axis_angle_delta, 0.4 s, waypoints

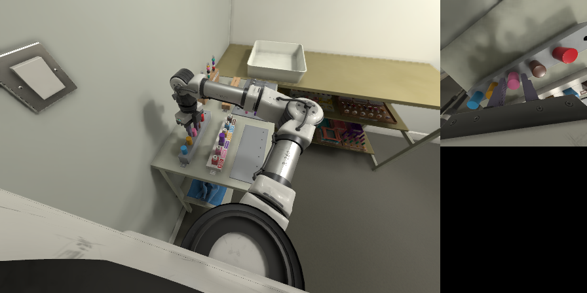R 643 254 73, 0 0 -100, 95 -30 0, 32. Camera 242 20 543, 59 16 -79, 27 -96 0

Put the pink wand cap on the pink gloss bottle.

position: 0.0 0.0 0.0; gripper: 1.9
